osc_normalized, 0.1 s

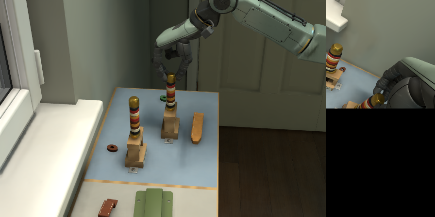R 507 115 185, -1 0 -100, 99 10 -1, 14, tips 15 42 147, 32 75 150, 8 74 149, -13 50 69. Camera 33 1152 813, 37 -76 -54, -90 -43 0

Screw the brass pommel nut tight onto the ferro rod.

[0.005, 0.004, 0.001, 0.000, -0.002, -0.101, 1.00, 0.006, 0.024, -0.018, -0.001, -0.012, -0.006, -0.001, -0.011, -0.012, 0.000, 0.006, -0.012]
